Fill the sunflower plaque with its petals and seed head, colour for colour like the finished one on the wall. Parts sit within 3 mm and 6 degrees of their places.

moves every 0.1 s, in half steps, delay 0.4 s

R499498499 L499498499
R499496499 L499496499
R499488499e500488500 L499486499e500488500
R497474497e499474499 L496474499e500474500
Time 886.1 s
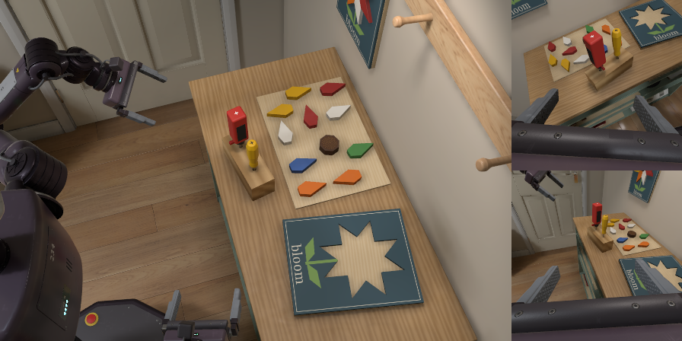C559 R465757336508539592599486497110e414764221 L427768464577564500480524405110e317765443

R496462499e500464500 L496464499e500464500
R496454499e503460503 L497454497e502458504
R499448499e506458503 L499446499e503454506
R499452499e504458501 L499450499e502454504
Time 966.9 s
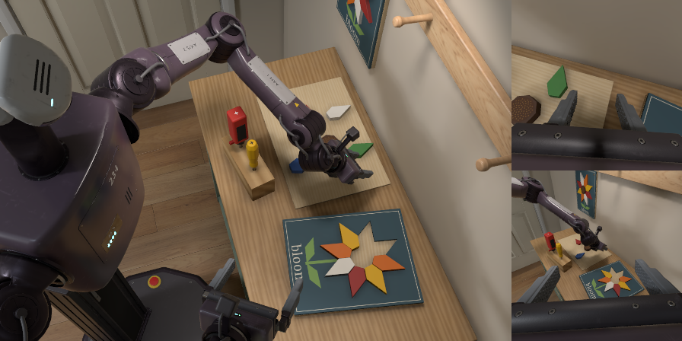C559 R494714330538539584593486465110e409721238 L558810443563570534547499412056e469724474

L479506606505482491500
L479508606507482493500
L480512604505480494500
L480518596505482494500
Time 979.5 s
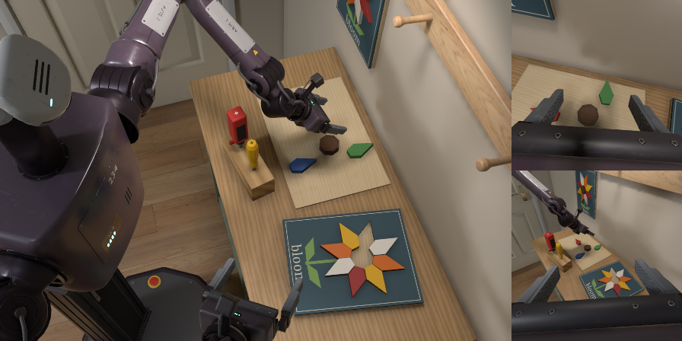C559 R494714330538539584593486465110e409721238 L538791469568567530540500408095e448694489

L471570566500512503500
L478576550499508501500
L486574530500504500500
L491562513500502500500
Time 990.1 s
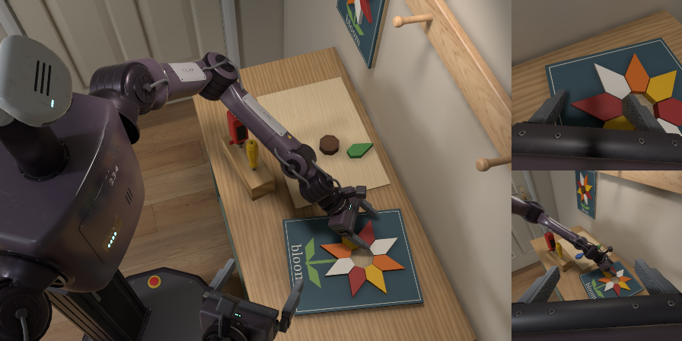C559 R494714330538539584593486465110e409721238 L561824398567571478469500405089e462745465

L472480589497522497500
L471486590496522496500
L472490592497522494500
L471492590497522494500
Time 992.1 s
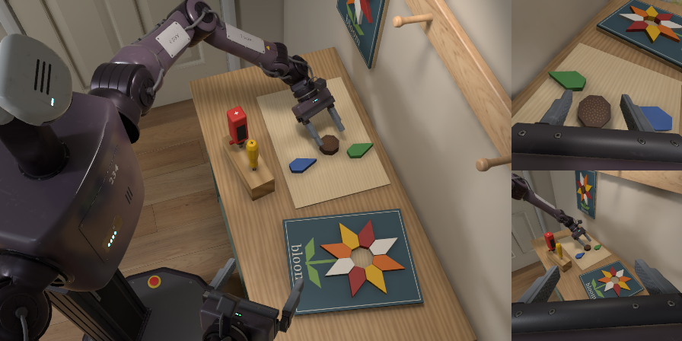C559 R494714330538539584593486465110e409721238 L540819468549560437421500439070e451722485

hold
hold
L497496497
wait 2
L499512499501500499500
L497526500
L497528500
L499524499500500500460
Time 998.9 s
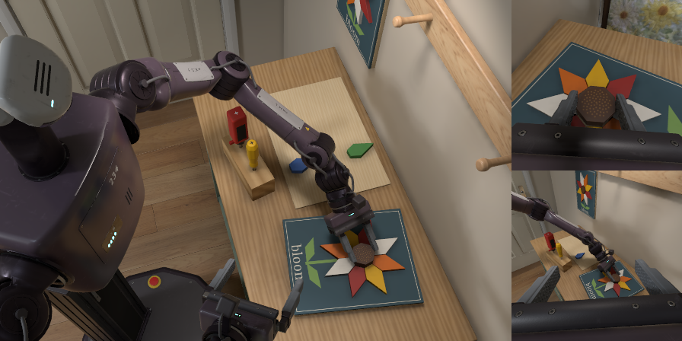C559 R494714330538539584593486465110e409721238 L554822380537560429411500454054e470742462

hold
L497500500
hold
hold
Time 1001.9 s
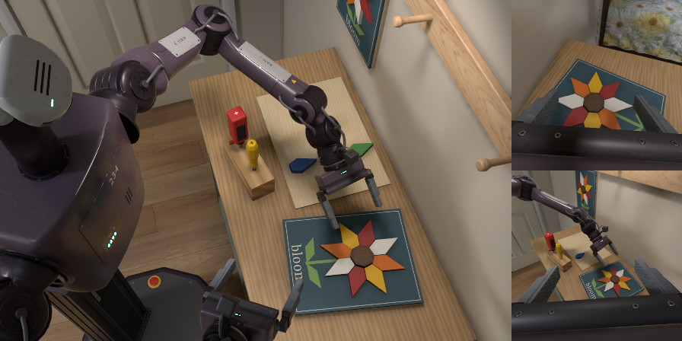C559 R494714330538539584593486465110e409721238 L548793393537560429411500454110e461723480

hold
hold
hold
hold
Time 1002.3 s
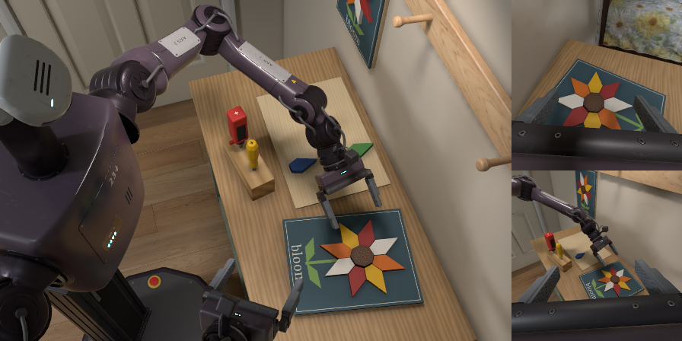C559 R494714330538539584593486465110e409721238 L548793393537560429411500454110e461723480

done
